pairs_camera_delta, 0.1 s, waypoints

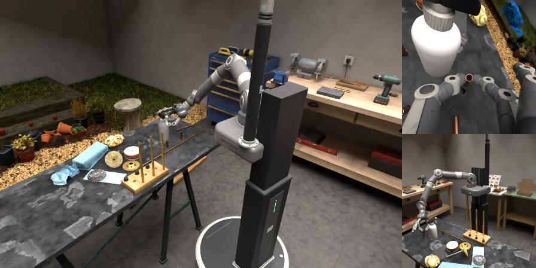R -238 -76 1960, -75 64 16, -48 -70 52, 9, tips 0 -18 175, 30 95 176, 0 15 177, -30 94 176. Base. Camera 1024, 3 -86 -51

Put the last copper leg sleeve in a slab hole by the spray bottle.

position x=+10 y=+6 z=+10 rotation rx=+0.1 ry=+0.0 rz=+0.0 grip=-9 thumb thumb_x=+0 thumb_y=+12 thumb_z=-5 index index_x=+0 index_y=+0 index_z=+0 middle middle_x=+0 middle_y=-19 middle_z=-9 | base forward=+0 left=+0 turn_left=+0.0
